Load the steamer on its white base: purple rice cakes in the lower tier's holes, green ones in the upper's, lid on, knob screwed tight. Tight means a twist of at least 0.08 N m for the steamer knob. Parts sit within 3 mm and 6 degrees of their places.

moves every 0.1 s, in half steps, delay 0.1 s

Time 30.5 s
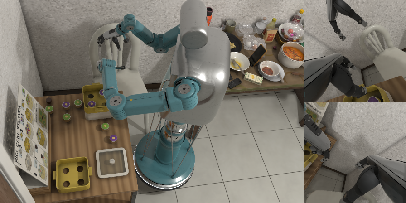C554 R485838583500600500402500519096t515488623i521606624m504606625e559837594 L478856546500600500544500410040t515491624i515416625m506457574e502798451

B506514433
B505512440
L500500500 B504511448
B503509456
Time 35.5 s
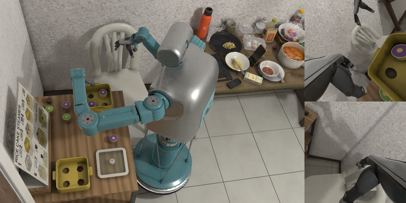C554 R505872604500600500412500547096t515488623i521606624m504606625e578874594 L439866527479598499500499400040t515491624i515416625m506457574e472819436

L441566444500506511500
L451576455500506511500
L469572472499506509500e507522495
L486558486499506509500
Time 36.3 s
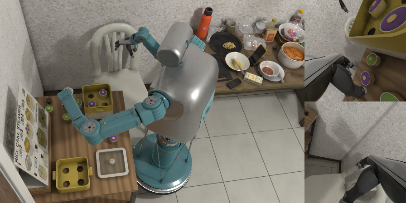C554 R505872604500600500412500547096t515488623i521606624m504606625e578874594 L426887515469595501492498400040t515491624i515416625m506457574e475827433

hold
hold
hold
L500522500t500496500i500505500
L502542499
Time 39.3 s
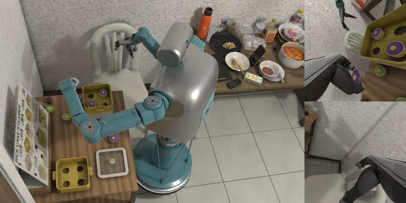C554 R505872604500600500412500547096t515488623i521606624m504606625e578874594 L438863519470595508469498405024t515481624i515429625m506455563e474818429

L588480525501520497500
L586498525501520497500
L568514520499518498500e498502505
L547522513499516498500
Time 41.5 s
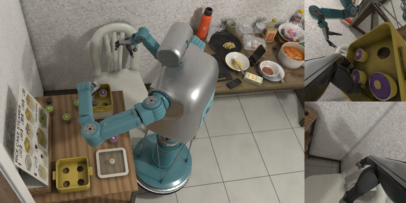C554 R505872604500600500412500547096t515488623i521606624m504606625e578874594 L461880525472595514450498414025t515482624i515428626m506455563e475826430

Lt500494499i501506499
Lt501500500i500501500
Lt500501500i500499500
L500500500t500501500i500498500
L500498500t500502500i500498500
L502494499499502498500t500503500i500497500
L504476494497502493500t500508500i500491500m500501504
L508456484493502488500t500508500i500489500m500500506
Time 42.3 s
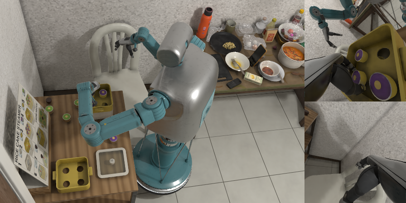C554 R505872604500600500412500547096t515488623i521606624m504606625e578874594 L461878524475596513449498414031t515486624i515424626m506456564e475825430

L521444461489502485500t500505500m500500506e503466475
L533444439489502485500m500500506e512462456
L543454424491502482500m500501505
L547462418491502482500
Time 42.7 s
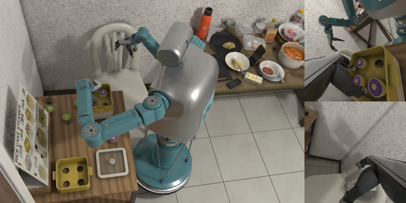C554 R505872604500600500412500547096t515488623i521606624m504606625e578874594 L467868515484598508448498415040t515491624i515415626m506456571e476819425

L549474413489502483500m500500502
L552482412489502483500
L552492410489502483500
L552502410489502483500
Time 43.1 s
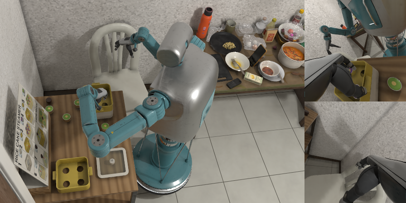C554 R505872604500600500412500547096t515488623i521606624m504606625e578874594 L480862494497600500446498416040t515491624i515415626m506456574e487814408

L552512410489502483500
L551524412489502483500
L547540418489502483500
L541554427489502483500
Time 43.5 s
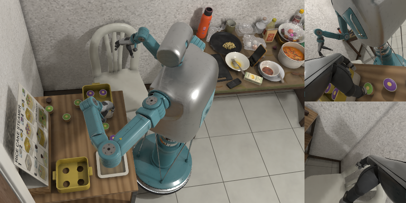C554 R505872604500600500412500547096t515488623i521606624m504606625e578874594 L490866477507600493445498416040t515491624i515415626m506456574e497811399

L534570441489502483500
L524580458487502484500
L514574475488504486500
L504558490490502487500
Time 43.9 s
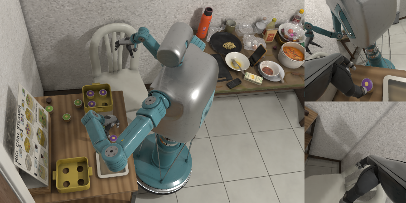C554 R505872604500600500412500547096t515488623i521606624m504606625e578874594 L497881465519597485444498417040t515491624i515415626m506456574e502810395

L500534496494500491500
L502516499497500497500
L500504500
hold
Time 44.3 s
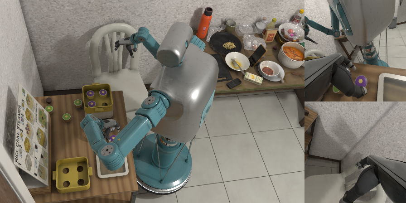C554 R505872604500600500412500547096t515488623i521606624m504606625e578874594 L497888464524595481443498418040t515491624i515415626m506456574e498814398

hold
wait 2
L500522500t500495500i500504500
L500544500
L500546500i500504500
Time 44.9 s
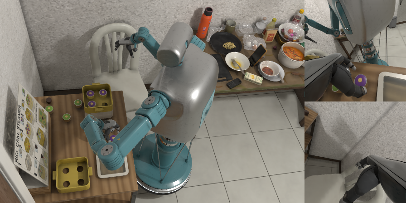C554 R505872604500600500412500547096t515488623i521606624m504606625e578874594 L497891464524595481443498418037t515489624i515417626m506456574e498815398

L500534500t500496500i500505500
L500522500i500505500
L498512501t500497500i500505500
Lt500496500i500506500
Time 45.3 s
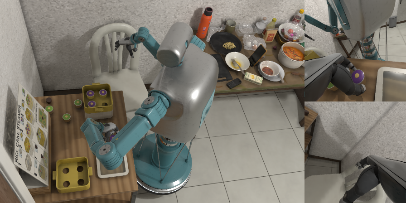C554 R505872604500600500412500547096t515488623i521606624m504606625e578874594 L497897464524595481443498418029t515484624i515423626m506456574e496818400

Lt500496500i500506500
Lt500496500i500506500
Lt500501500i500502500
Lt500495500i501506499
Lt500491499i501510498m500500497
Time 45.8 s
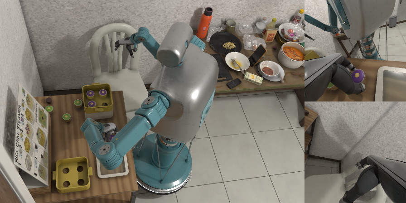C554 R505872604500600500412500547096t515488623i521606624m504606625e578874594 L497897465524595481443498418026t515483625i515428626m507456574e496818400

Lt501487498i501512497
Lm500500497
Lt501486497i501513497m500500497
Lm500500497
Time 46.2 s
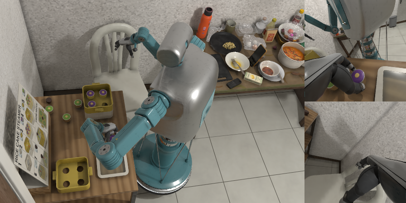C554 R505872604500600500412500547096t515488623i521606624m504606625e578874594 L497897464524595481443498418023t515481624i515429625m507456570e496818400

L500496500t501487498m500500497
L501472502500502500500m500500497
L500444506
L495418515m500500497
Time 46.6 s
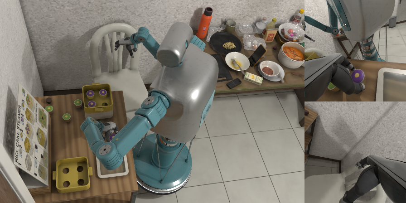C554 R505872604500600500412500547096t515488623i521606624m504606625e578874594 L497893465524595481442498418024t515481624i514429625m507456567e496817400

L491404525
L486404540499502498500
L482410557m500499498e466496527
L476422574e448502547
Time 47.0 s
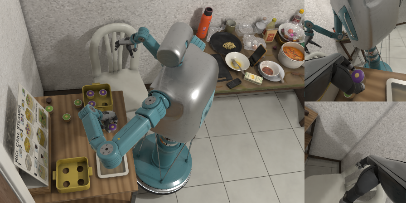C554 R505872604500600500412500547096t515488623i521606624m504606625e578874594 L494871473524595481442498419024t515481624i514429625m507456564e494814401

L470436586e438506564
L469454595500502500500
L467468600
L466484602
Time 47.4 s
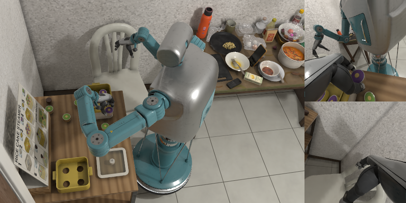C554 R505872604500600500412500547096t515488623i521606624m504606625e578874594 L488861490524595480441498419024t515481624i514429625m507455563e483815413

L467498600
L474510580502502499500
L483518554
L490516528
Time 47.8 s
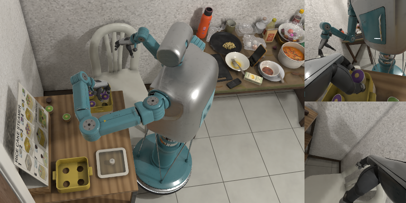C554 R505872604500600500412500547096t515488623i521606624m504606625e578874594 L482861509524595480440498420024t515481624i514429625m507455563e473818432

L496508512
hold
hold
hold
hold
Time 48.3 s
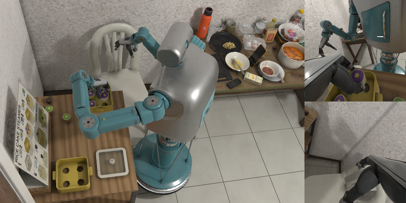C554 R505872604500600500412500547096t515488623i521606624m504606625e578874594 L481863512524595480440498420024t515481624i514429625m507455563e472820436

L498500501
hold
L500500500
Lt500487498
L500504500
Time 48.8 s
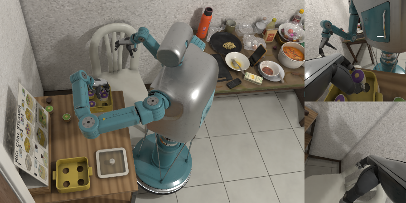C554 R505872604500600500412500547096t515488623i521606624m504606625e578874594 L481863512524595480440499420024t515481624i514429625m507455563e472820436

L501524497
L501546497e502512499
L499558498e503516501
L500558500
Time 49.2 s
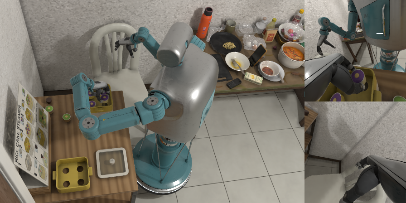C554 R505872604500600500412500547096t515488623i521606624m504606625e578874594 L481869511524595480440498420024t514481624i514429625m507455563e472821436

L500548500
L500534500
L500520500
L500514500
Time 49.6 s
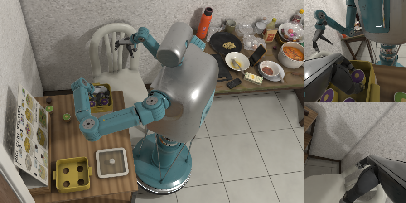C554 R505872604500600500412500547096t515488623i521606624m504606625e578874594 L481879512524595480440499420024t514481624i514429625m507455563e473825436

hold
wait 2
Lt500493499i501506499
L500500500500498500500t500499500i500501500
Lt500501500i500499500
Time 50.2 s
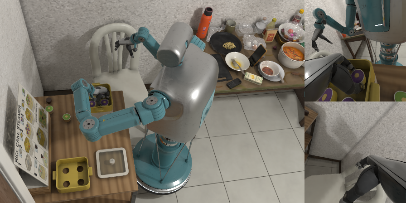C554 R505872604500600500412500547096t515488623i521606624m504606625e578874594 L481880511524595480440498420024t514481624i514429625m507455563e473826436

L500500500500500500500t500502500i500499500
L500500500500502500500t500502500i500498500
L500494500t500503500i500497500
L500470500t500507500i500490500m500501504
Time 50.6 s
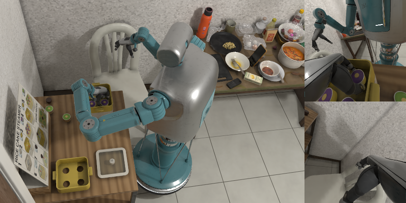C554 R505872604500600500412500547096t515488623i521606624m504606625e578874594 L481880511524595480440498420028t514484624i514426625m507455563e473826436

L499444498t501505500i501492500m500502507
L497422486501496502500m500501508
L495414476502490504500m500500506e505458464
L499444481m500499504e504468472
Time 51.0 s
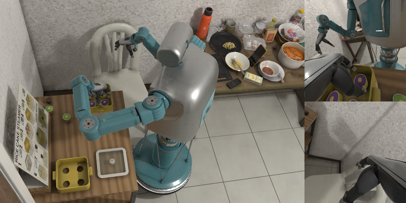C554 R505872604500600500412500547096t515488623i521606624m504606625e578874594 L481869510523595481441498419036t515489624i515418625m507457569e473822434

L500480494m500500503
hold
hold
hold
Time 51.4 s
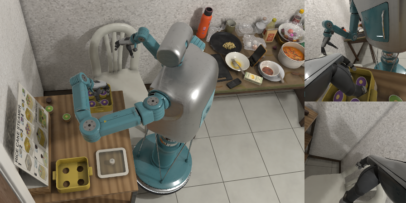C554 R505872604500600500412500547096t515488623i521606624m504606625e578874594 L480862508523596482444498417037t515489624i515418625m507457574e473818431

Lt500502500i501496500m499500504
Lt500509501i503488501m499496521
Lt500517500i505484501m498475543
Lt500519499i506481499m500451545
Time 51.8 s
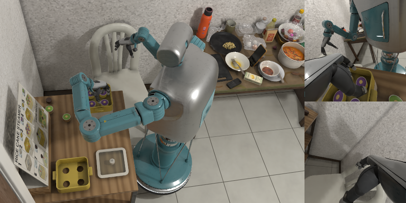C554 R505872604500600500412500547096t515488623i521606624m504606625e578874594 L481862508523596482444498417046t515495625i517410626m506456587e473818431

Lt500514498i506488498m500442529
Lm502464511
Lt500503499m501479500
Lm501492499
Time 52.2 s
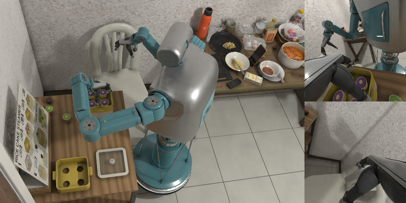C554 R505872604500600500412500547096t515488623i521606624m504606625e578874594 L481862508523596482444498417096t515511623i523395625m506400626e473818431

L500500496t500498501i500504501m501501499
L494500474503492501500t500492501i500510501m500510500
L488502449503486503500t500486501i500514501m500512500
L482502423504482505500t500487501i500512500m500512500
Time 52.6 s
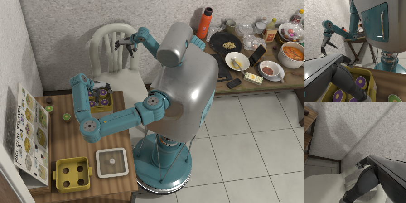C554 R505872604500600500412500547096t515488623i521606624m504606625e578874594 L480862506523596483445498416096t515510624i523399626m507399625e474818428

L479504407505482507500i500510500m500512500
L478504399502484506500t500496499i500511500m500512500
L477506397502484506500t500498498i500511500m500512500
L477506397502482506500t500493499i500510500m500505500
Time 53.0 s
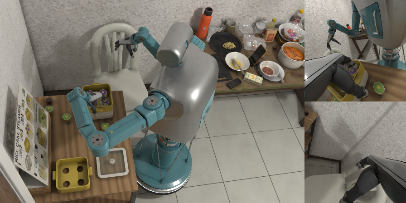C554 R505872604500600500412500547096t515488623i521606624m504606625e578874594 L476863488521597489457499410067t515496625i523414626m506415625e485815410

L477506395502482506500t500490500i500505500m500505500
L477506395502484506500t500489500i500503500m500504500
L477508397500484506500t500499500i500502500m500503500
L477508397500484506500t500496499i500504499m500505499
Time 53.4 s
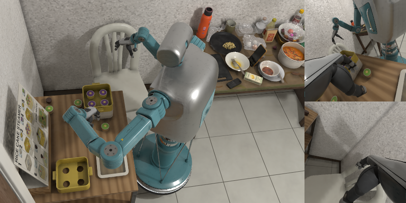C554 R505872604500600500412500547096t515488623i521606624m504606625e578874594 L471864465518598494469500405049t515487625i523423626m506422625e500809396

L477510395500484506500t500497500i501500500m500501500
L477510395500482506500t500497500i500501500m500501500e548484476
L477510397500482506500t500493500i500502500m500502500
L475510398500484506500t500499500i500499500m500499500
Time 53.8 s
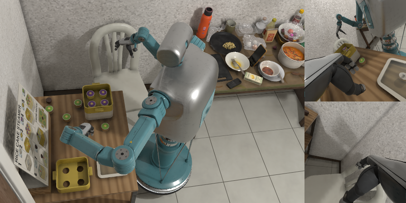C554 R505872604500600500412500547096t515488623i521606624m504606625e578874594 L465866440513599497483499401043t515484624i524425626m506425625e515803388

L477514397500484506500
L478514399500482506500
L477516397499482507500t500501500
L477518397499484507500
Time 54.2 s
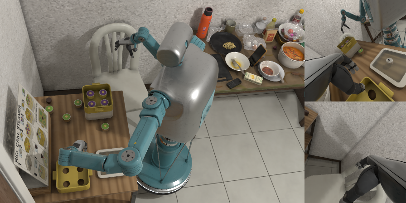C554 R505872604500600500412500547096t515488623i521606624m504606625e578874594 L460869418509600500496500400043t515482624i524425625m506425625e519802387

L478520399499484507500
L478526403499482507500
L480530409499482507500
L485532431499484507500
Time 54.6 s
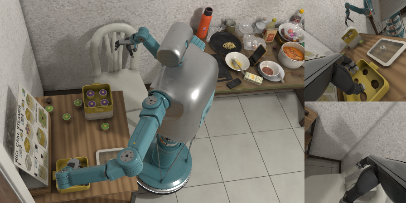C554 R505872604500600500412500547096t515488623i521606624m504606625e578874594 L456873399504600501507500400043t515482624i524424625m506424625e517803387

L490532454498486505500
L495524476497490503500
L498512490
L499504498
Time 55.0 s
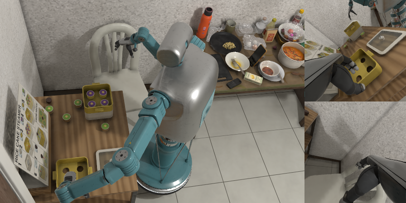C554 R505872604500600500412500547096t515488623i521606624m504606625e578874594 L454880388500600500518500402043t515482624i524424625m506424625e514806389

hold
hold
hold
hold
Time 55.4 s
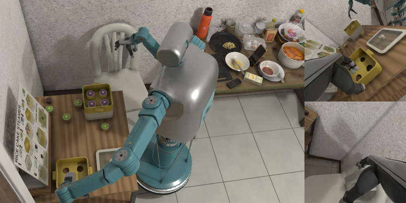C554 R505872604500600500412500547096t515488623i521606624m504606625e578874594 L454880388500600500517500402043t515482624i524424625m506424625e514806389

L500522500t500495500i500505500m500505500
L500544500
L500546500t500495500i500505500m500505500
L500534500t500496500i500505500m500505500
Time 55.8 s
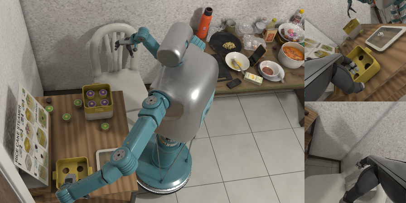C554 R505872604500600500412500547096t515488623i521606624m504606625e578874594 L454887388500600500517500402034t515478624i524429625m506429625e511808390

L500520500t500496500i500505500m500505500
L500512500t500496500i500506500m500505500
Lt500496500i500506500m500505500
Lt500496500i500506500m500505500
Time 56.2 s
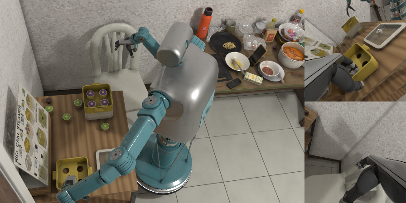C554 R505872604500600500412500547096t515488623i521606624m504606625e578874594 L454890388500600500518500402023t515474624i524436626m506435625e509809391

Lt500495500i500506500m500505500
Lt500495500i500501500m500505500
Lt500495500m500505500
Lt500495500m500505500
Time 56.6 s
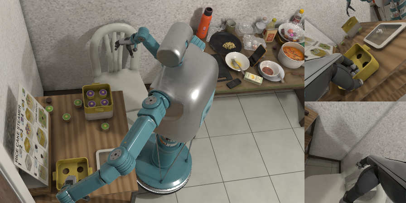C554 R505872604500600500412500547096t515488623i521606624m504606625e578874594 L454890388500600500517500402013t516468625i524439626m506441626e509809391

Lt500495500m500500499
Lt500495500m500499500
Lt499495500m500498500
Lt499495500
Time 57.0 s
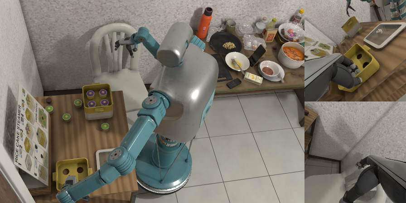C554 R505872604500600500412500547096t515488623i521606624m504606625e578874594 L454890388500600500517500402008t516463625i524438626m506441625e509809391

Lt500495500
Lt500499499i500502499m500501499
Lt501494498i499505499m500504499
Lt501489496i499507498m500507498
